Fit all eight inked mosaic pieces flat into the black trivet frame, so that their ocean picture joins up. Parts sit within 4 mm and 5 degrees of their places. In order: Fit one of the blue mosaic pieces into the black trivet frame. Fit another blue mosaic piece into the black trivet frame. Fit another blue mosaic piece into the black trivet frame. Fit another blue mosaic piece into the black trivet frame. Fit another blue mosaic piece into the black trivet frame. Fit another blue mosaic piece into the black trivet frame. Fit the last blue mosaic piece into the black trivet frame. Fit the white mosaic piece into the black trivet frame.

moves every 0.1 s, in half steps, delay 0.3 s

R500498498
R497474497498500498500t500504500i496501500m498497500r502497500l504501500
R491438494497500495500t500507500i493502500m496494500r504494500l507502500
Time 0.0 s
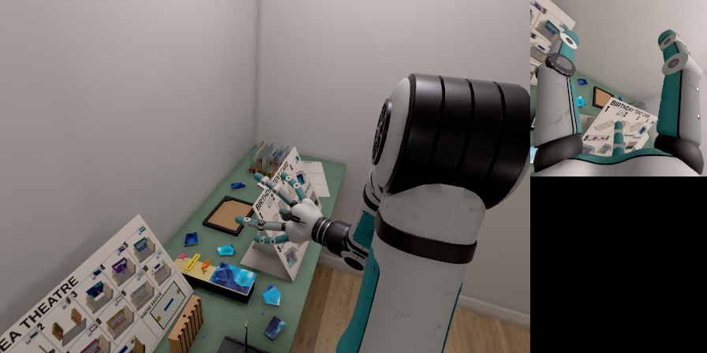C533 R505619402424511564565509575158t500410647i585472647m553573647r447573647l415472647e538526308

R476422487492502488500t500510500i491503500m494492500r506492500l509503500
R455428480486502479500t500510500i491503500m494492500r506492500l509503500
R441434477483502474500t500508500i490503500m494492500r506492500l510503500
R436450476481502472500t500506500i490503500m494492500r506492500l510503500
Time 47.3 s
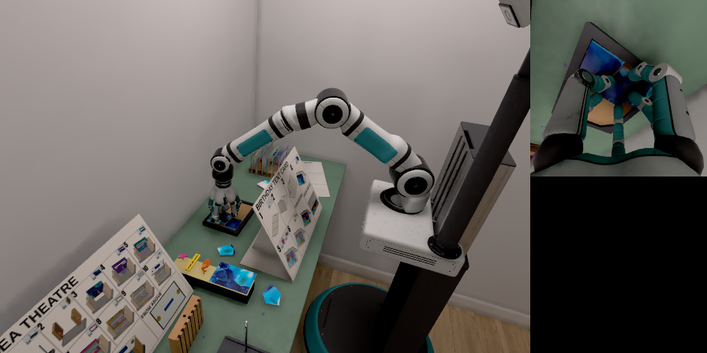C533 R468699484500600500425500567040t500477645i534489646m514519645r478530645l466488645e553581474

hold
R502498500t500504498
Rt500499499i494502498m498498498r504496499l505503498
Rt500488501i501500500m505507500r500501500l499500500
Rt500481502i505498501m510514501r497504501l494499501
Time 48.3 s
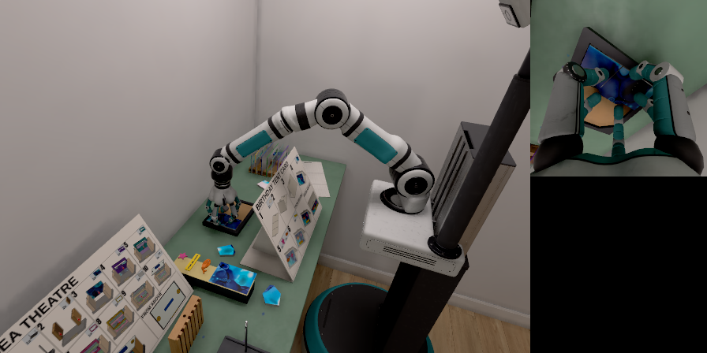C533 R467699483500600500425500566062t500461647i538487646m522530646r476533646l462488646e553581474

Rt500501500
R502496500
R502490500
R502480500
R503452503499498504500
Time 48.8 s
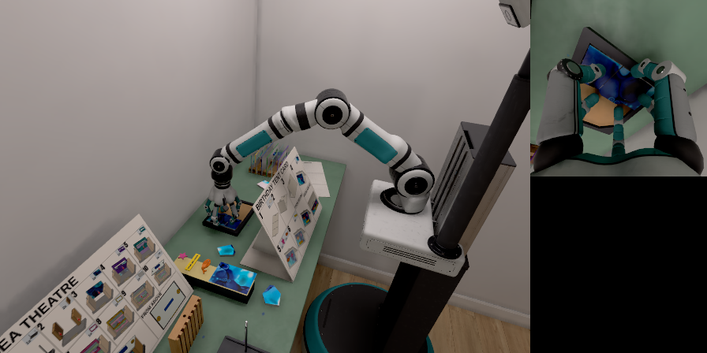C533 R467699483500600500425500566069t500457647i540487647m525534646r475534646l460487646e553581474

R503422503501496506500
R506396509501490513500
R512386519504482519500
R522388541507476524500
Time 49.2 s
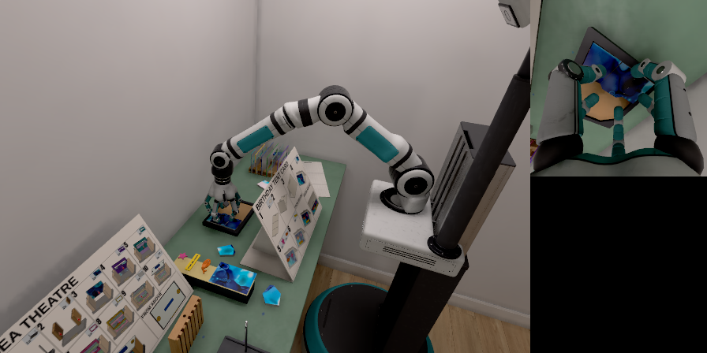C533 R467692484499600500425499566069t500458647i540487647m525534646r475534646l460487646e555579473

R530404562511474525500
R539440588513472525500
R547476604518470522500
R552494613521468515500
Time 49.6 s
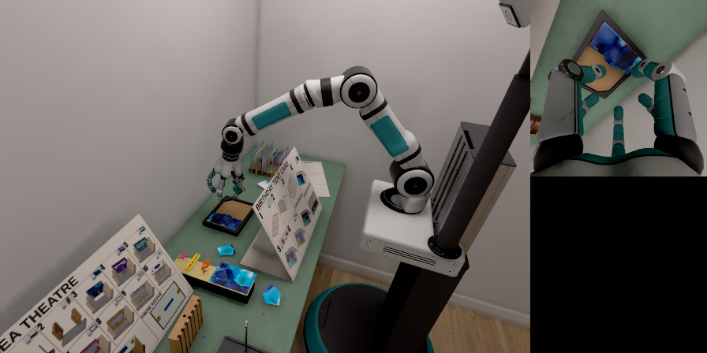C533 R470669490483599503417484554069t500458647i540487647m525534646r475534646l460487646e569564473

R552498611523468507500
R550498601520470500500
R543498585517474497500
R526498552509484496500
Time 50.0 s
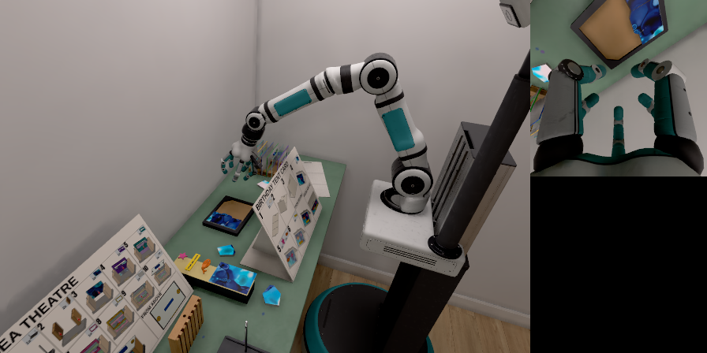C533 R479664512468594510411467531069t500458647i540487647m525534646r475534646l460487646e583555478

R510498519
hold
hold
B500499500
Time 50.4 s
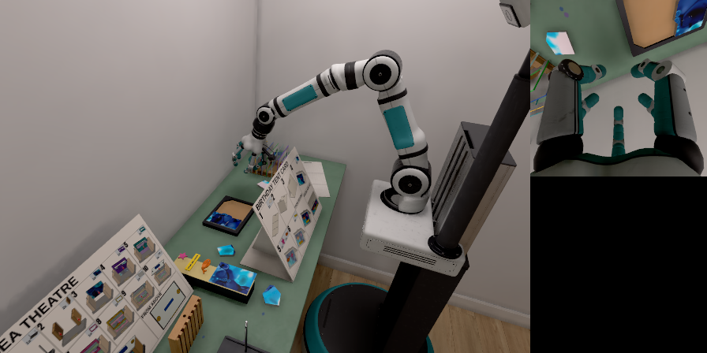C533 R486664527468594514407466513069t500458647i540487647m525534646r475534646l460487646e587554482

B502491500
B504476500
B507461500
B508452500
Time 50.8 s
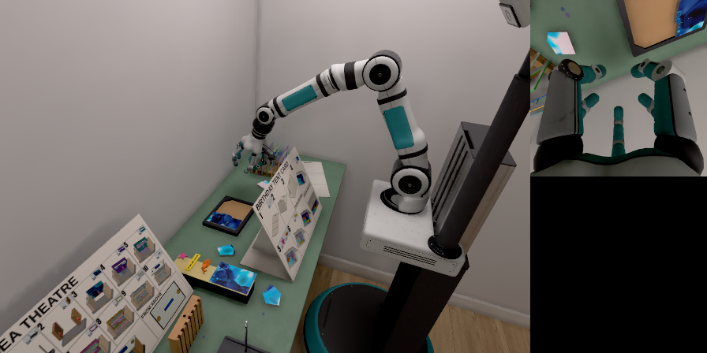C533 R486664527468594514407466513069t500458647i540487647m525534646r475534646l460487646e587554482

B509450500
B508455500
B506468500
B502485500
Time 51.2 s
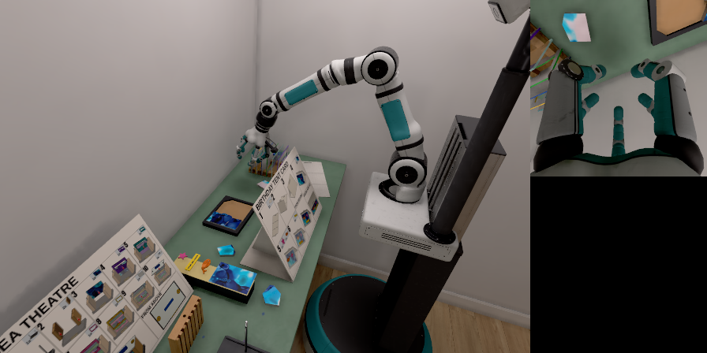C533 R489664545468594514407466513069t500458647i540487647m525534646r475534646l460487646e590554497

hold
R500496492502500500500
hold
hold
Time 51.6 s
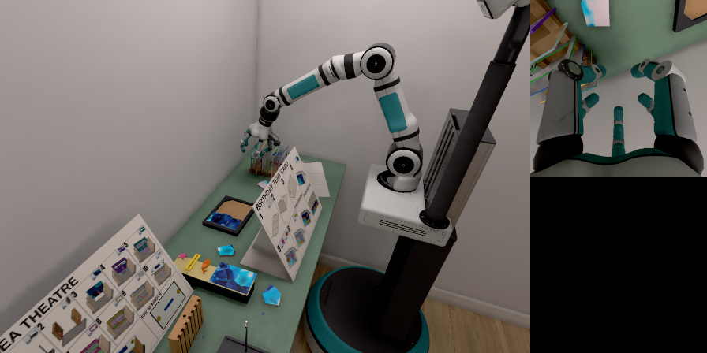C533 R492664556468594514407466513069t500458647i540487647m525534646r475534646l460487646e593554511

hold
hold
hold
R517498528504492499500t500501500i499500500m500499500r501499500
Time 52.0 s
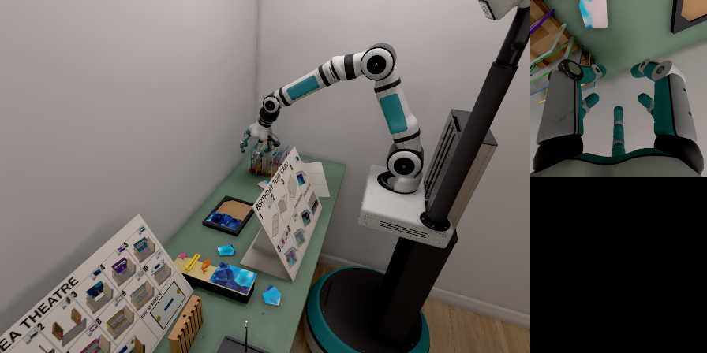C533 R492664555468594514407466513069t500458647i540487647m525534646r475534646l460487646e593554510

R530498560509482496500t500505500i495501500m498497500r503497500l504501500
R541498584510476490500t500508500i492503500m495494500r505494500l507503500
R546498593512474484500t500510500i490503500m494492500r506492500l510503500
R546498600508472481500t500511500i489504500m493491500r506491500l511504500
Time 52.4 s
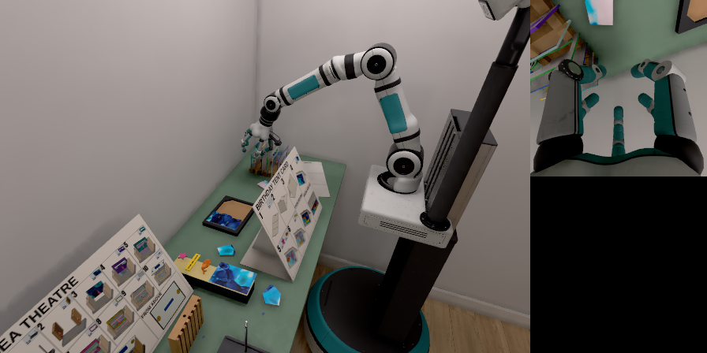C533 R494664559468594515406467508068t500458647i540487647m525534646r475534646l460487646e593554511

R548498600503472478500t500511500i489504500m493490500r507490500l511504500
R548500600497474475500t500511500i489504500m493490500r507490500l511504500
R548502600493476474500t500511500i489504500m493490500r507490500l511504500
R548504600491478476500t500506500i494502500m497496500r503495500l507502500
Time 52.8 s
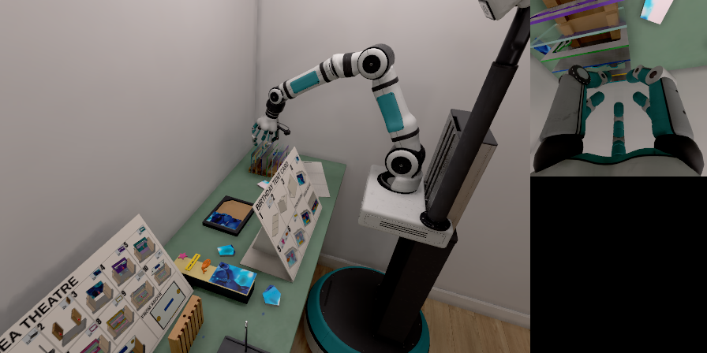C533 R503664579476596515403478487045t500471647i529491647m518525647r482525647l471490647e593556518

R548506600488480479500t500505500i494502500m497495500r503495500l505501500
R549512596489484483500t500503499i495501498m497496498r503496498l504501498
R546518590490490488500t500510495i486504492m492489493r508489493l513504493
R538526569495496493500t500501500i499500500m499498500r501499500l502501500
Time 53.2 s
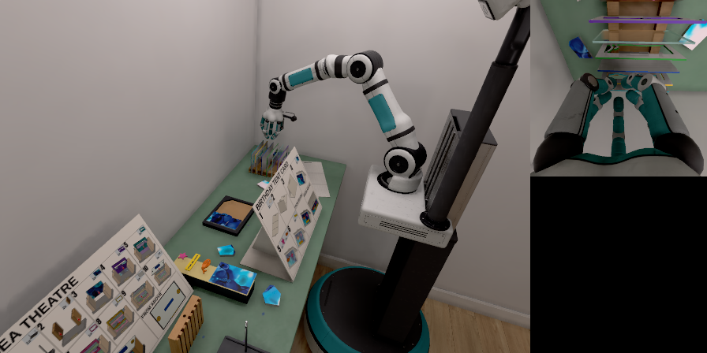C533 R513665601492599506405494471023t500482647i518494647m512516647r488516647l481494647e589563531

R527530547t500504499i494502498m497496498r503496498l505502498
R514518519t500507496i489504494m494492494r506492494l509503494
R505504505500500500500t500498501i503499502m501502502r498502502l498499502
R502498498r497504503
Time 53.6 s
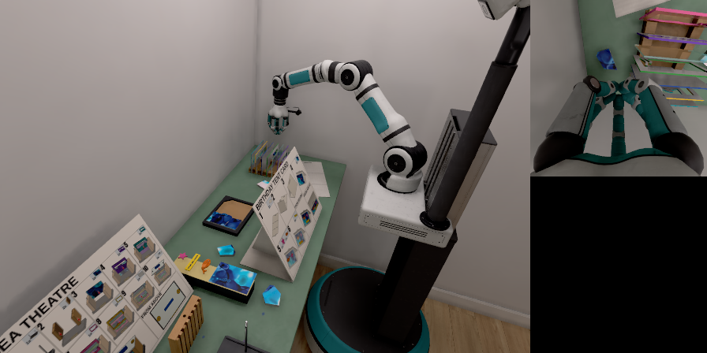C533 R522670618500600500406500465010t500487645i512496645m508511645r492510645l487496645e586574544

Rt500496502
Ri503499501
Rl499500500
hold
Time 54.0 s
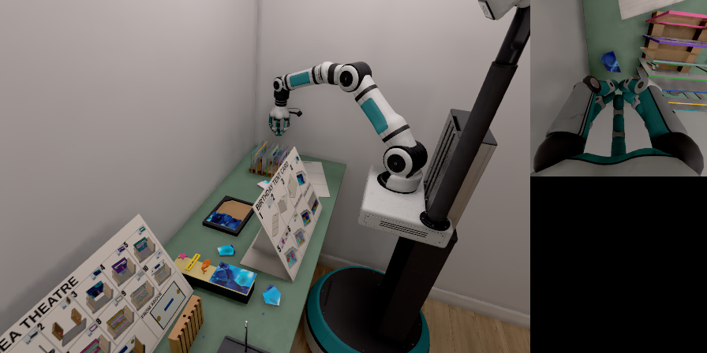C533 R523671620500600499407500464013t500485646i513496646m508512646r491512646l486495646e586577546

hold
hold
hold
R501498496
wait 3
R504522509500502500500
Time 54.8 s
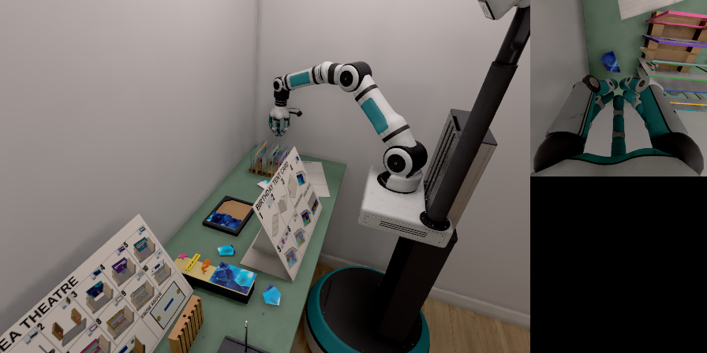C533 R523671619500600500406500465015t500484647i515495647m509512647r491512646l485495646e586576546

R508548520500504500500
R510568522500504500500
R508574518502504500500
R506578509
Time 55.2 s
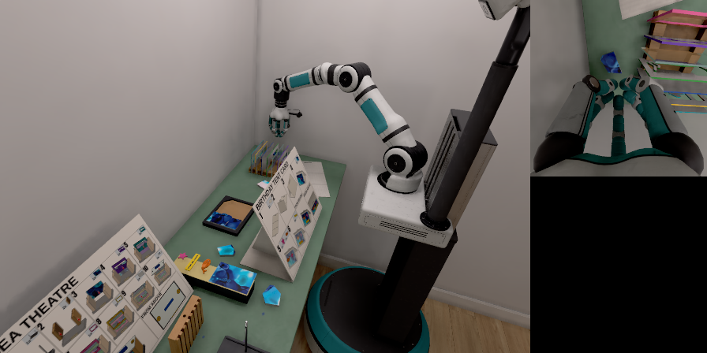C533 R524675621500600499406500466015t500484647i515495647m509512647r491512646l485495646e586577547

R503576503
R502564500
R502546498
R500530498
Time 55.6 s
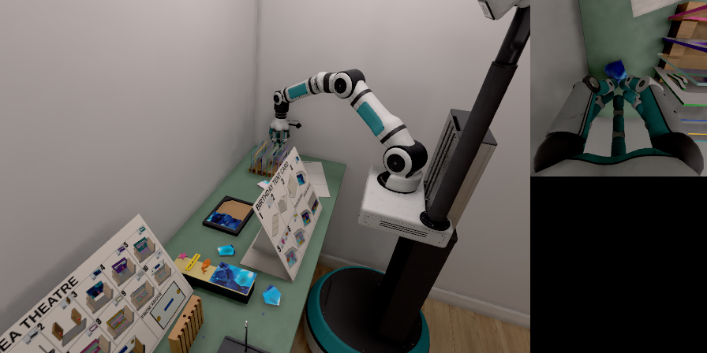C533 R525691624500600500405500468015t500484647i515495647m509512647r491512646l485495646e584585552

R500522498
R500516498
R500510500
R491508502
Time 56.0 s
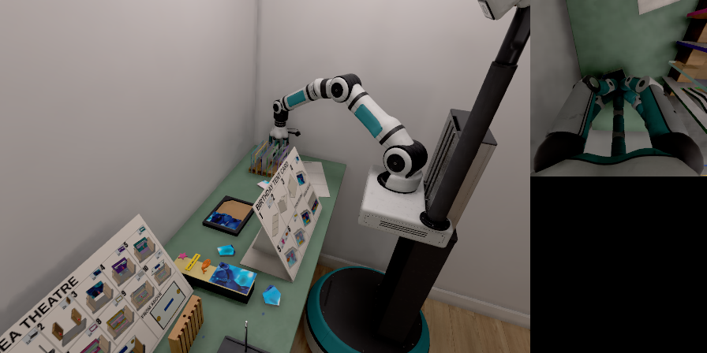C533 R525701624500600500405500468015t500484647i515495647m509512647r491512646l485495646e582590554

R480508506500498500500m501501500
R474506509
R472506508500496500500
R472506506
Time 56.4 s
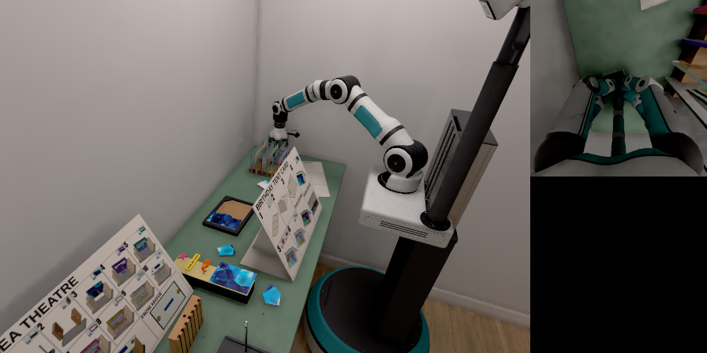C533 R524702625500600500405500468014t500485646i515495647m509512646r491512646l485495646e581592555

R472506506500496502500
R470506506500496502500t500499500i501501500
R470506506
R471506502500498500500
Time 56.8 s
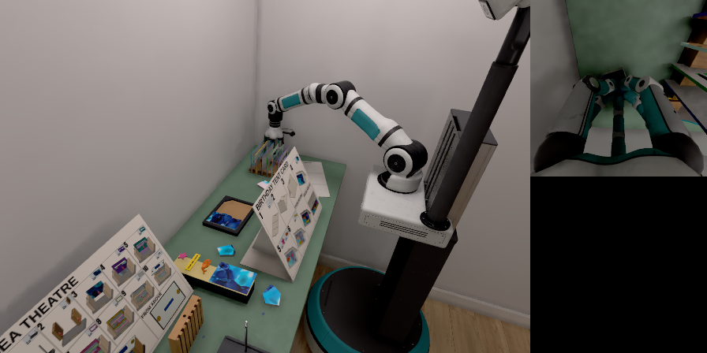C533 R518702627500600500406500465015t500485646i514495646m509512646r491512646l485495646e578597556

R471506500500496500500t500499501l499500501
R470506496
R469506493r499502501
R471506492500498502500r500501501l498500501
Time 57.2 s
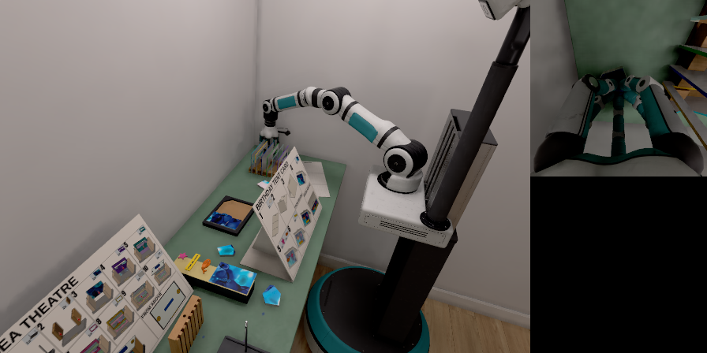C533 R511702629500600500407500463015t500484646i515495646m509512646r491512646l486495646e575604557

R477506491
R487502493
R495496495
R499486496r499501500
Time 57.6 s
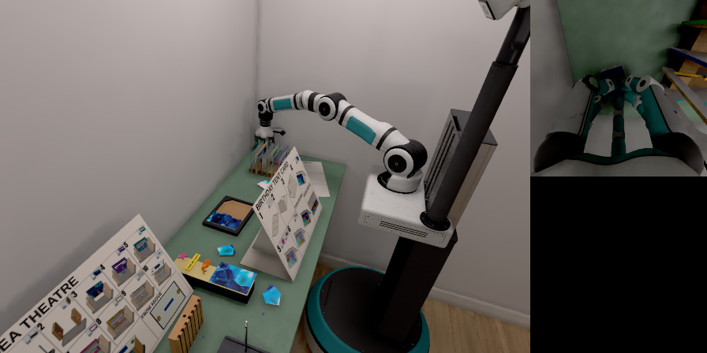C533 R505702628500600500408500462016t500484647i515496646m509513646r491512647l486495647e572610556

R501478496
R502482498l500500499
R502492498t500501499
hold
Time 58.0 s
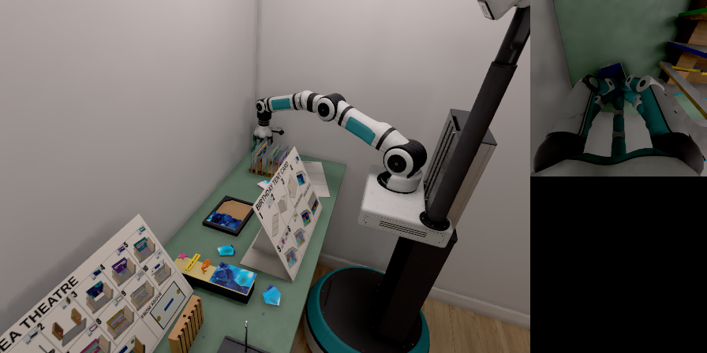C533 R504701627500600500408500462016t500483647i515496646m510513646r491513647l484495647e572611556

hold
R508496500t500498500i502499500m501502500r499501500l498499500
R513494499t500494500i505498500m503505500r497504500l495498500
R515494499t500491500i508497500m505507500r495507500l492497500
R515494499500502500500t500489500i510496500m506509500r494509500l490497500
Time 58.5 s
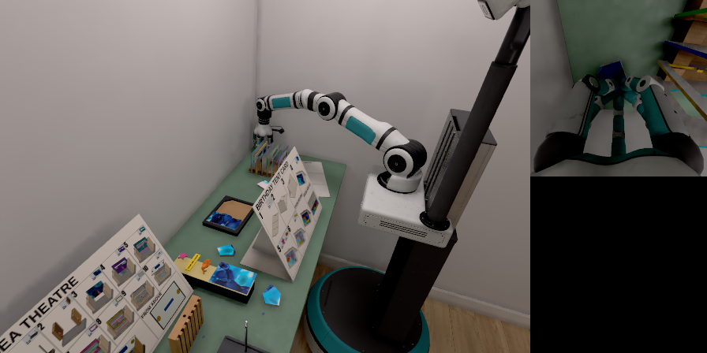C533 R504699627500600500408500462016t500484646i515496646m510513646r490513647l485495646e572609556

R513496499t500489500i511496500m507509500r493510500l489497500
R508496500t500489500i512496500m507510500r493510500l489497500
Rt500491500i510497500m506509500r494509500l490497500
R504498499l493498500
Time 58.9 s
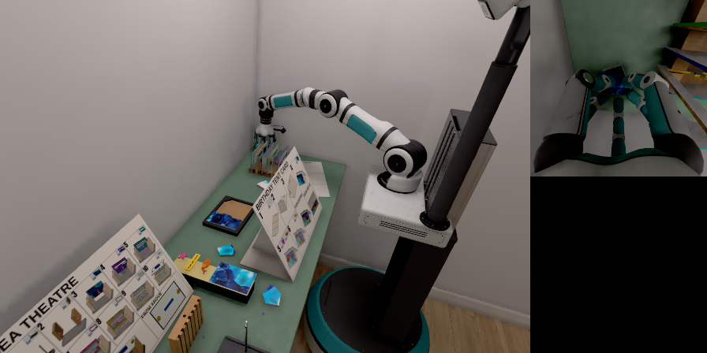C533 R506699628499600500407499462032t500475646i522493646m514519646r486519646l478493646e573606556

Rl496499500
Rr499501500l498499500
Rl499500500
hold
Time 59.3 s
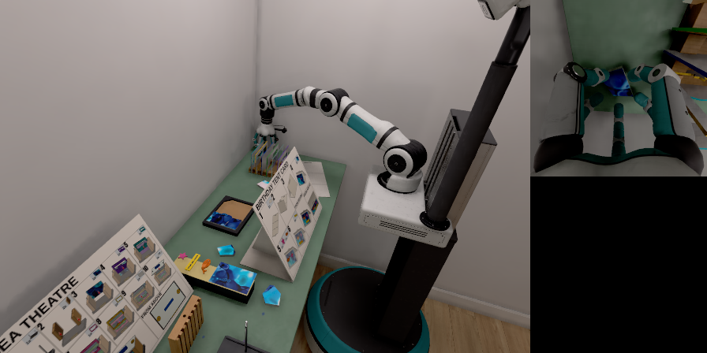C533 R507699628500600500407500463057t500464646i534489646m521529646r479529646l466489646e574605556

hold
R500510500
R500522502500498500500
R500524502
R502516500
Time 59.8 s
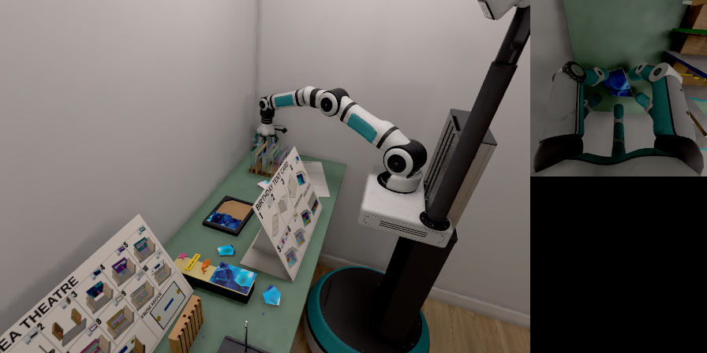C533 R507699628499600500407500463059t500463646i535489646m522531646r478530646l464489646e574605556

R502508498
hold
R502498498
hold
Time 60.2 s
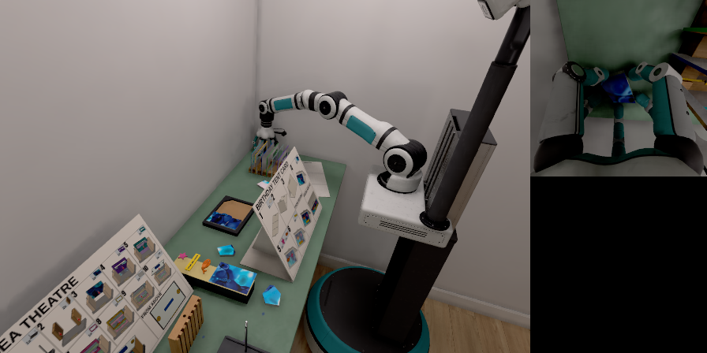C533 R507704628500600500408500462059t500463646i535489646m522531646r478530646l464489646e573609557

Rt500501500i499500500m500499500r501499500
Rt500504500i496501500m498496500r503496500l503501500
hold
Rt500504500m498497500r503496500l503501500
Rt500499500i496501501m497497500r499500500l503501501
Rm497497500l503501500
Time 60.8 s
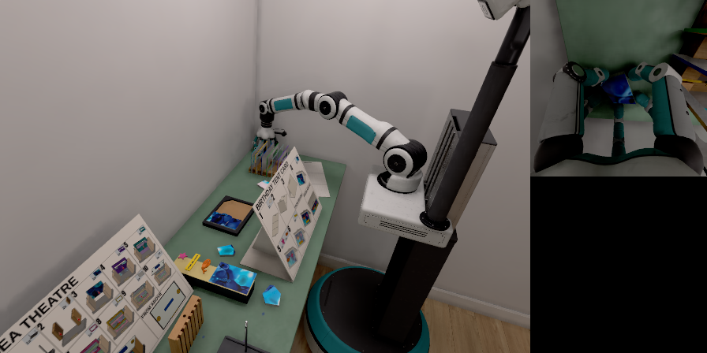C533 R507704628500600500408500462056t500464646i534489646m521530646r479529646l465489646e573609557

Ri496501500m497497500l504501500
Ri495502500m501500500l505501500
Ri495502500m501501500r501500500
Ri495502500l504501500
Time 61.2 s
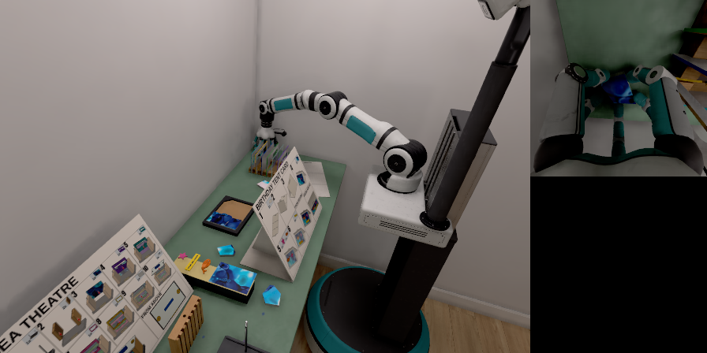C533 R507704628500600500408500462052t500465647i530490647m519526646r479528647l468490646e573609557

Ri500500499l504501500
Rt500501499i497501498m499498499r502498499l502500499
Rt500504499i492503497m496494498r505494498l506502498
Rt500505498i490503496m495493497r505493497l507502496
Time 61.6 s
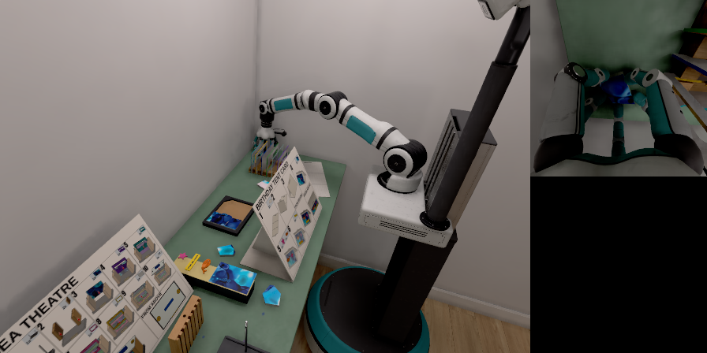C533 R507704628500600500408500462053t500464646i526492648m519526647r479528647l473491647e573609557

Rl507502497
Rm497498499
Rt500502500m497498499
Rt500502500i492502497m496497498r503496498l506502498
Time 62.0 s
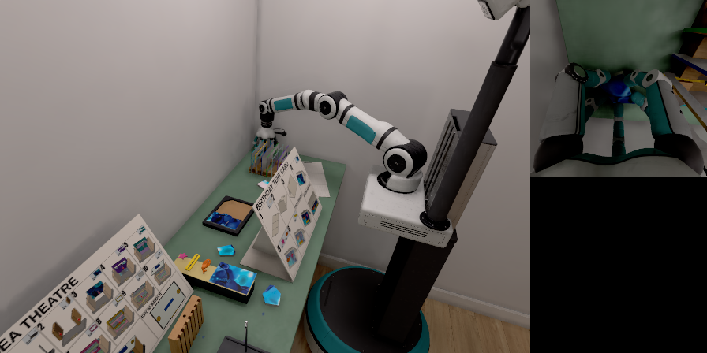C533 R507703628500600500408500462045t500467645i523493646m517522645r481526646l475492645e573609557

Rt500503500i491502496m496496498r504494498l507502497
Rt500503499i490502495m495495497r505493497l508503496
Rt500503499i489502495m495494497l509503496
R502500498
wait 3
R502498498
R502496498
R502492498
R502486498
R500478498
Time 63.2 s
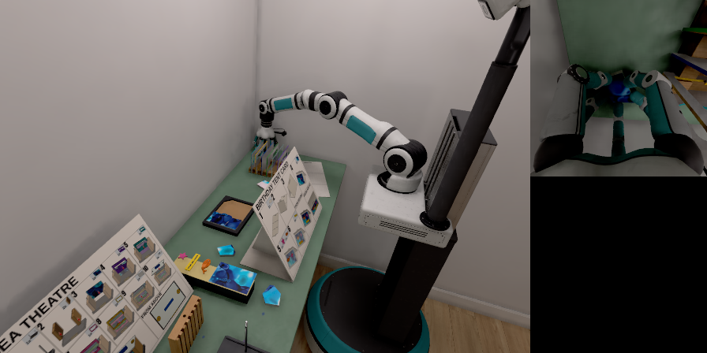C533 R507703628500600500408500462041t500471645i523494646m517520645r482524645l476492645e573609557

R500472498
R500472498
R502474498
R502484498
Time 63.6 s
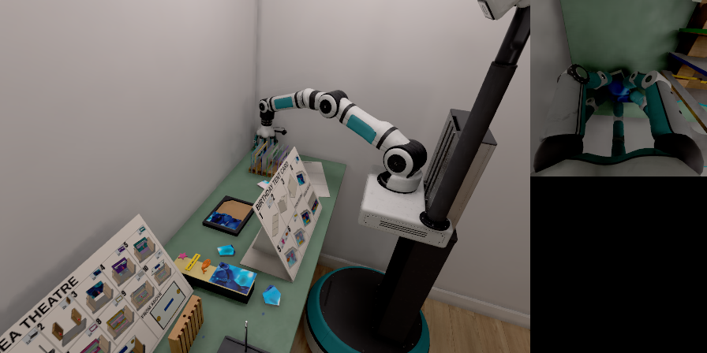C533 R507701628500600500408500462040t500470645i522494645m517519644r482524645l475492646e573607556

hold
hold
hold
R500460498502502500500
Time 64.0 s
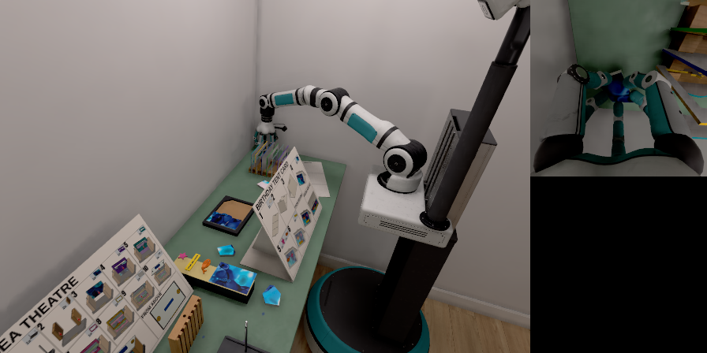C533 R507696628500600500408500462040t500470645i522494645m517519644r482524645l475492646e574605556

R501422494503506503500
R499392484507514508500
R498388471510524512500
R492394449513532517500
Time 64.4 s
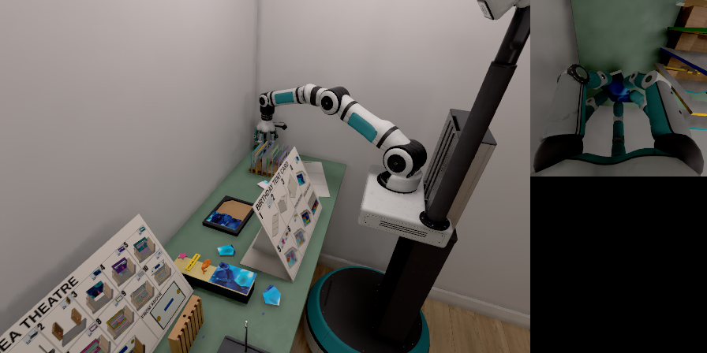C533 R507691628499600501407500463040t500470645i522494645m517519644r482524645l475492646e574603555

R487414426512538519500
R480444402508542522500
R475472386505546526500
R472490382500550527500
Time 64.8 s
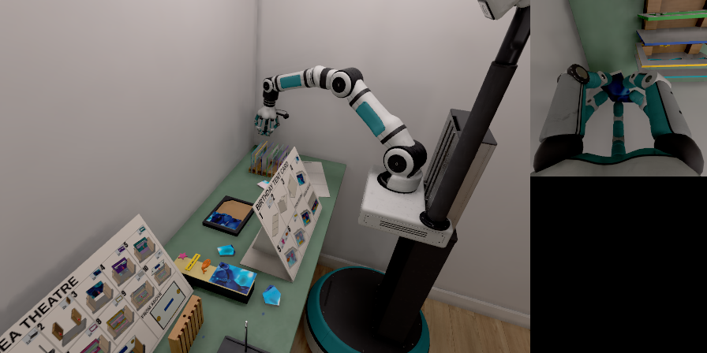C533 R505669620490599510402492481040t500470645i522495645m517519644r482523645l475492646e580582546

R470496381496552528500
R468500383488552526500
R466498382482554525500
R463498384477554520500
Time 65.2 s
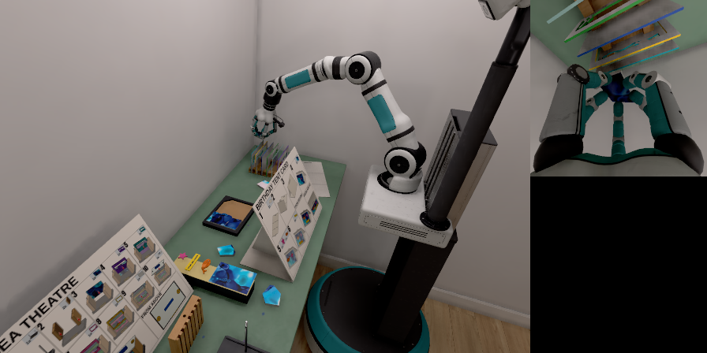C533 R499664597476595519405473516040t500470645i521495645m517518644r482523645l475492646e587564529

R461498385474554515500
R459498387472556515500
R459498387471556512500
R460498387470554506500
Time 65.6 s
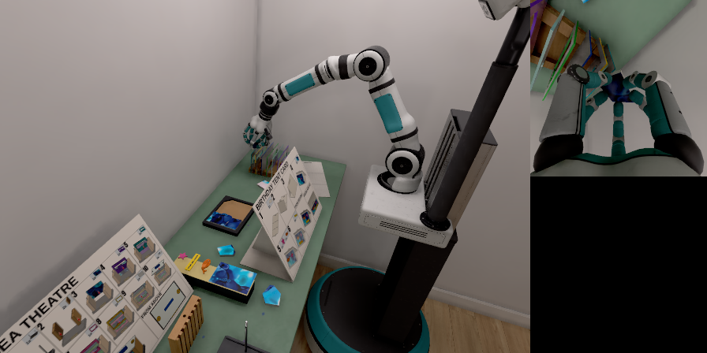C533 R491664571468593518424464555040t500470645i521495645m517518644r482523645l475492646e590557517

R459498387469552500500
R456502388471552494500
R456508388474550488500
R458518391477548483500
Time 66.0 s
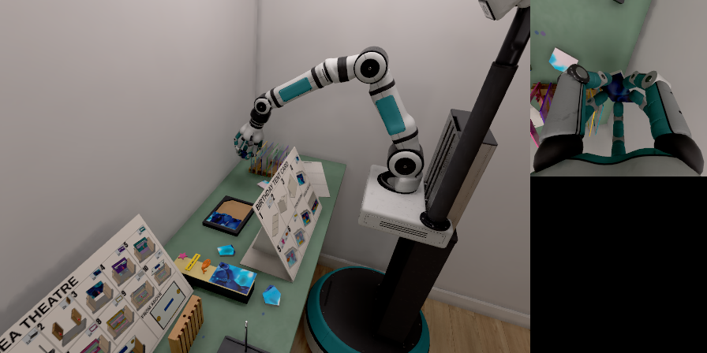C533 R482664546469594512456475586040t500470645i521495645m517518644r482523645l475492646e587557510

R457526393480546479500
R460542398486540479500
R465558407490536479500
R471580424494528482500
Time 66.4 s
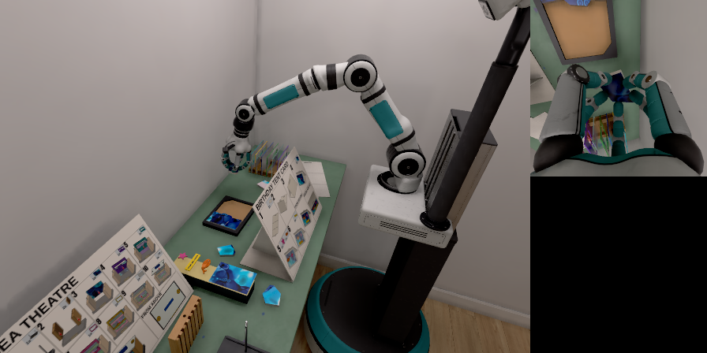C533 R472667522482598504490494599040t500470645i521495645m517518644r482523645l475492646e577562504

R479594446497520487500
R490592471498510491500
R498574489
R502542498
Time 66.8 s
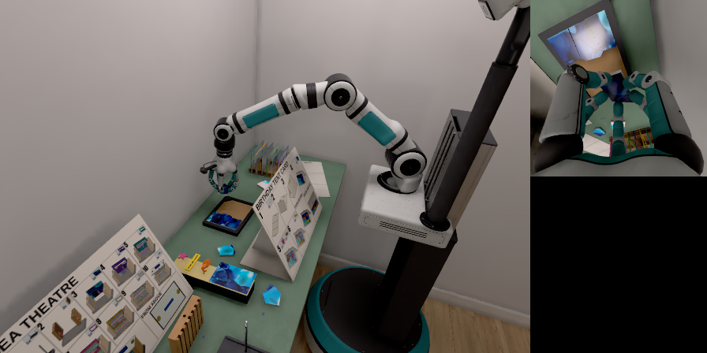C533 R465682503497600501514500599040t500470645i521495645m517518644r482523645l475492646e562576498

hold
hold
hold
hold
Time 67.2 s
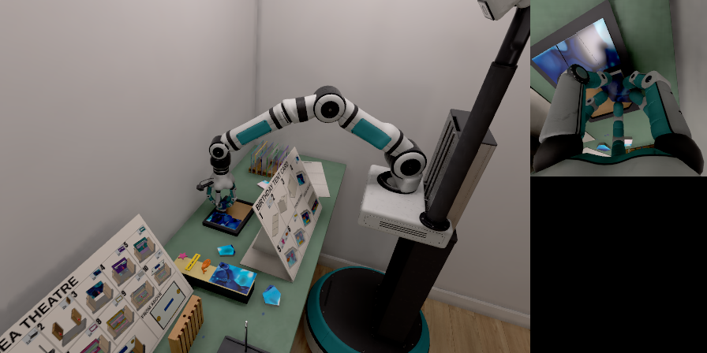C533 R464696500500600500516500599040t500470645i521495645m517518644r482523645l475492646e555586497

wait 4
R503498503
R503498505
hold
hold
hold
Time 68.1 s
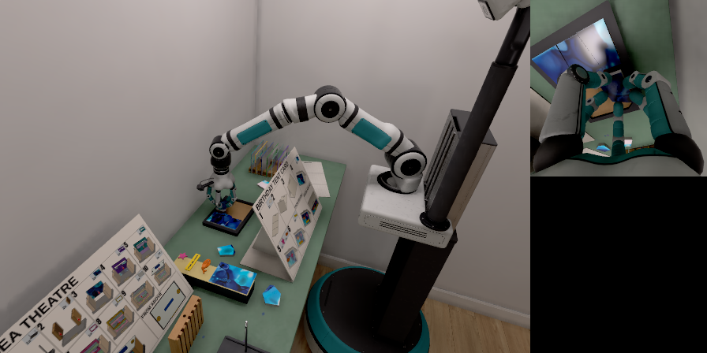C533 R464695500500600500516500599040t500470645i521495645m517518644r482523645l475492646e555586497

R503502503500502500500
R503508505
R501510504500502500500
R502510502
R502510500
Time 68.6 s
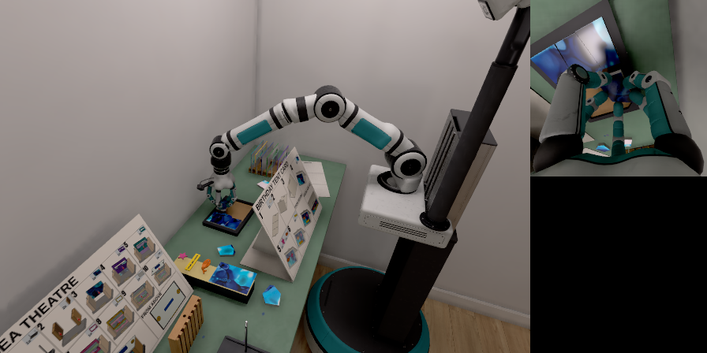C533 R464696501500600500517500599040t500470645i521495645m517518644r482523645l475492646e555586497

R502508500
R499502496
R495498493
R495498495
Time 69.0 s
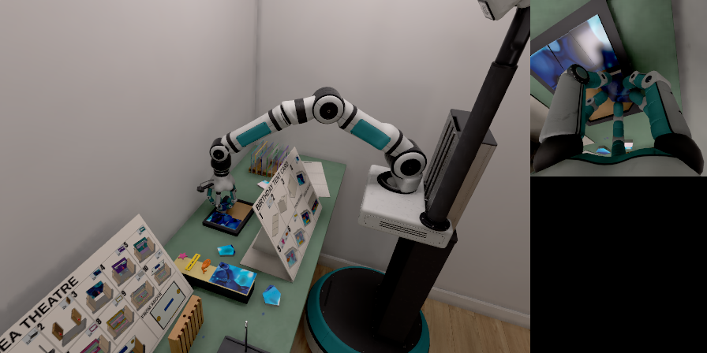C533 R464699501500600500518500598040t500470645i521495645m517518644r482523645l475492646e554588497

hold
hold
R504496501
Ri491501496
